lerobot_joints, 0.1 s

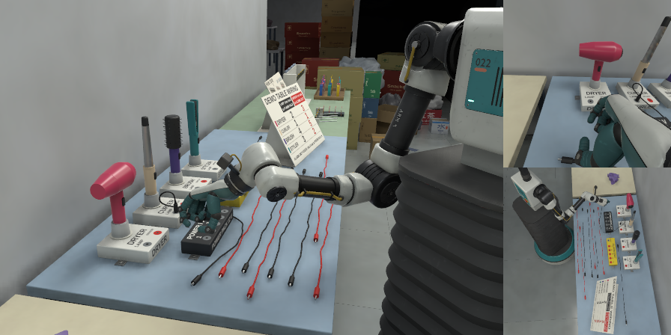R joints 7 10 100 -16 -66 77, 521 -340 910, 46 20 -87, 45 -89 3, 14, tips 17 26 107, 18 67 108, 7 44 74, -10 40 66, -21 39 59. Torso joints 415. Base. Camera 784 492 1379, -42 -84 -34, -90 44 0
{"j1.pos": 7.2, "j2.pos": 9.6, "j3.pos": 99.7, "j4.pos": -16.0, "j5.pos": -65.9, "j6.pos": 76.5, "grip.pos": 15, "thumb_x.pos": 17.2, "thumb_y.pos": 26.1, "thumb_z.pos": 106.6, "index_x.pos": 17.5, "index_y.pos": 67.5, "index_z.pos": 107.8, "middle_x.pos": 6.6, "middle_y.pos": 43.7, "middle_z.pos": 74.3, "ring_x.pos": -10.1, "ring_y.pos": 40.3, "ring_z.pos": 65.8, "little_x.pos": -21.1, "little_y.pos": 39.1, "little_z.pos": 59.3, "t1.pos": 414.6, "forward.pos": 0.0, "left.pos": 0.0, "turn_left.pos": 0.0}

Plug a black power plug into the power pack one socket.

{"j1.pos": 6.3, "j2.pos": 7.9, "j3.pos": 93.4, "j4.pos": -12.3, "j5.pos": -57.0, "j6.pos": 71.3, "grip.pos": 15, "thumb_x.pos": 17.1, "thumb_y.pos": 25.9, "thumb_z.pos": 106.6, "index_x.pos": 17.5, "index_y.pos": 67.5, "index_z.pos": 107.8, "middle_x.pos": 6.6, "middle_y.pos": 43.7, "middle_z.pos": 74.4, "ring_x.pos": -10.2, "ring_y.pos": 40.2, "ring_z.pos": 65.9, "little_x.pos": -20.8, "little_y.pos": 39.1, "little_z.pos": 59.3, "t1.pos": 414.6, "forward.pos": 0.1, "left.pos": 0.1, "turn_left.pos": 0.0}
